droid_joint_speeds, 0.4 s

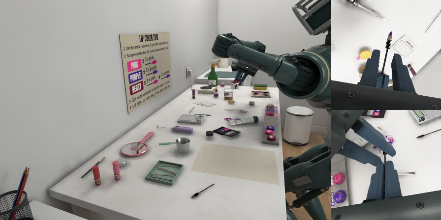R joints 80 29 -68 90 -60 75 -50, 440 19 183, -26 72 -65, 94 34 -1, 2. L joints 115 24 -98 119 -97 86 -140, 425 49 173, 47 5 -88, 71 58 41, 20. Torso joints 258. Base. Camera -275 1166 458, 73 -60 -32, -65 -76 -5

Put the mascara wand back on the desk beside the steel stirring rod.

[0.00, 0.00, 0.00, 0.00, 0.00, 0.00, 0.00, 1.00, 0.00, 0.00, 0.00, 0.00, 0.00, 0.00, 0.00, 1.00, 0.000, 0.000, 0.000, 0.000]
